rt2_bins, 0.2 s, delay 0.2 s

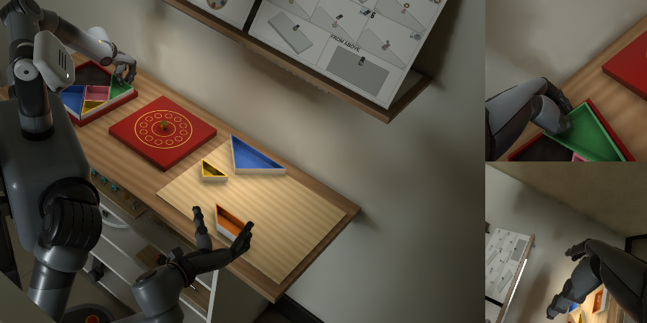R 354 -317 406, 53 84 13, 82 -48 -31, 96, tips 17 -13 122, 29 106 123, 6 107 125, -18 107 121. L 455 661 44, -4 -5 -100, -93 -37 5, 8, tips 16 -33 123, 25 -58 125, 6 -58 124, -14 -42 57. Base. Camera -78 -1035 1399, 39 61 -69, 89 -44 12

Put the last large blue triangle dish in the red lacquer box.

0 128 128 128 128 128 128 0 128 128 128 128 128 128 128 128 128 128 128 128 134 114 141 132 130 113 203 128 128 128 128 128 128 128 128 128 128 128 129 128 128 128
